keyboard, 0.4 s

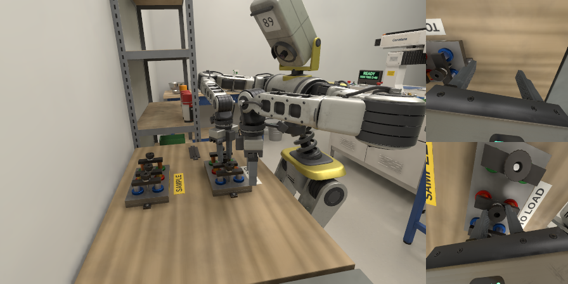R 31 350 808, 0 100 0, 75 0 66, 33. L 98 307 585, 0 100 0, -8 0 -100, 80. Base. Camera 440, -1 33 94, 100 4 0

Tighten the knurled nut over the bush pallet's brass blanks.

R> q4 x33
